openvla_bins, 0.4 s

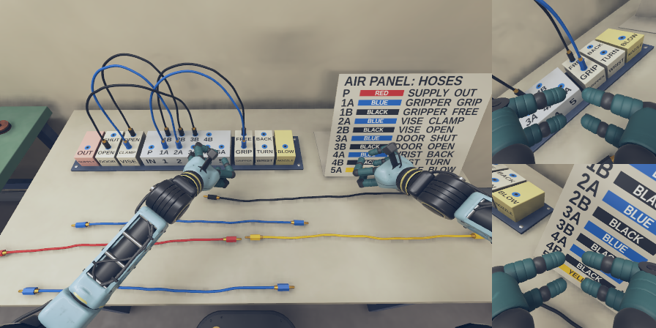R 326 -12 665, -26 -33 91, 82 -58 2, 16, tips 19 -17 109, 19 16 109, -19 16 109, -19 -16 109. L -73 -14 668, 36 -40 84, 77 64 -2, 16, tips 19 16 109, 19 -16 109, -19 -16 109, -19 16 109. Base. Head 0 54. Camera 643, 0 -58 -81

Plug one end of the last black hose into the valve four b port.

143 137 127 100 161 95 37 128 128 128 128 128 128 128 128 128 128 128 128 130 141 126 106 109 166 36 128 128 128 128 128 128 128 128 128 128 128 128 128 128 128 128 128
